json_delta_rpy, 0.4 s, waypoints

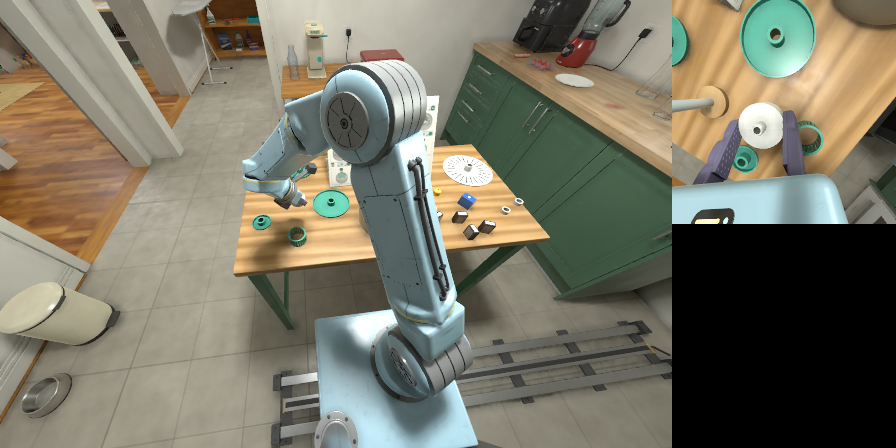R 494 220 984, 34 -37 -86, -74 -67 0, 47. Base. Camera 13 175 1491, 60 -7 -80, -12 -99 0

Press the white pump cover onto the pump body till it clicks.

{"arm": {"position": {"x": -35.4, "y": -139.4, "z": -0.9}, "rotation": {"roll": 0.2, "pitch": 0.5, "yaw": -21.0}, "grip": 0.53}}
